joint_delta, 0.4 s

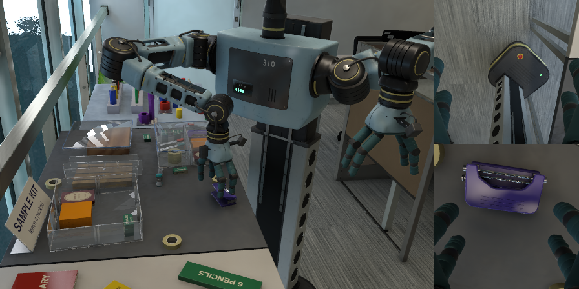R joints 94 20 -111 130 80 -73 43, 262 -22 862, 0 1 -100, 38 92 0, 87, tips 19 -52 132, 19 51 131, -19 52 131, -19 -52 131. L joints 45 129 -33 135 -58 84 -30, 272 391 1063, 0 0 -100, 67 -74 0, 112, tips 19 66 131, 19 -66 131, -19 -66 131, -19 66 131. Torso joints 681. Base. Camera 1092 544 1451, -75 -51 -42, -58 81 4

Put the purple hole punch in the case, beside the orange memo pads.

R479460502521474486656501i500500500m500500500r500500500 L500500501500500500501500 B500500500
